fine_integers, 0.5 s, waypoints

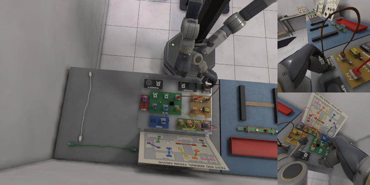R 499 -231 224, 2 11 -99, 99 -14 1, 23, tips 15 20 125, 15 73 125, 6 44 74, -10 40 66, -22 39 59. L 518 -39 48, 46 10 -88, -1 -99 -11, 6, tips 16 -32 124, 15 -61 125, 7 -45 63, -10 -43 56, -22 -42 51. Base. Camera 884 -447 1206, -24 -2 -97, -10 100 1
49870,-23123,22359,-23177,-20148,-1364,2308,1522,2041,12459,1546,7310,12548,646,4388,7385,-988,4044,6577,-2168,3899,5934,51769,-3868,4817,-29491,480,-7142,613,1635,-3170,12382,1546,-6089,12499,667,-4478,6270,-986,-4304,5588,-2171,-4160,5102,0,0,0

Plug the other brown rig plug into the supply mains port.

49987,-23198,22385,-23299,-19995,-1439,2291,1564,2007,12410,1501,7335,12551,645,4353,7326,-991,4045,6495,-2068,3773,5757,51752,-3798,3654,-29527,497,-7047,0,1835,-6055,11159,2163,-3176,11110,659,-4492,6236,-995,-4316,5567,-2198,-4152,5139,4,-10,1
